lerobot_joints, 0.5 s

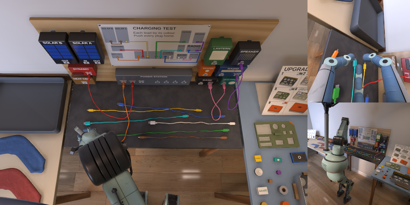R joints -36 39 129 -20 -48 56, 371 397 858, 43 70 -57, 89 -21 41, 25, tips 0 -21 147, 17 10 146, -17 10 146. Torso joints 263. Base. Camera 172 38 1877, 35 3 -94, 9 -100 1
{"j1.pos": -36.2, "j2.pos": 38.7, "j3.pos": 128.7, "j4.pos": -20.3, "j5.pos": -48.0, "j6.pos": 56.5, "grip.pos": 17, "thumb_x.pos": 0.0, "thumb_y.pos": -20.6, "thumb_z.pos": 147.1, "index_x.pos": 17.4, "index_y.pos": 10.4, "index_z.pos": 146.5, "middle_x.pos": -17.2, "middle_y.pos": 10.1, "middle_z.pos": 146.1, "t1.pos": 262.5, "forward.pos": 0.0, "left.pos": 0.0, "turn_left.pos": 0.0}

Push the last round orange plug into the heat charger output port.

{"j1.pos": -26.2, "j2.pos": 43.7, "j3.pos": 129.9, "j4.pos": -45.2, "j5.pos": -52.6, "j6.pos": 56.1, "grip.pos": 17, "thumb_x.pos": 0.0, "thumb_y.pos": -20.2, "thumb_z.pos": 146.6, "index_x.pos": 16.8, "index_y.pos": 9.6, "index_z.pos": 146.6, "middle_x.pos": -17.2, "middle_y.pos": 10.0, "middle_z.pos": 146.1, "t1.pos": 262.5, "forward.pos": 0.0, "left.pos": 0.0, "turn_left.pos": 0.0}
